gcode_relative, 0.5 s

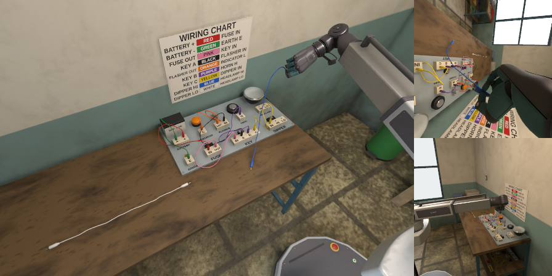R 809 2 321, 61 42 -68, -57 82 -1, 0, tips 18 37 104, 20 57 103, 7 32 69, -8 29 64, -17 31 56. Base. Camera 187 615 841, 61 -23 -76, -38 -92 -3

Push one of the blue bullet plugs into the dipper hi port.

G91 G1 X-0.1 Y-0.6 Z-7.0
M100 (middle) 0.0 -0.1 1.0
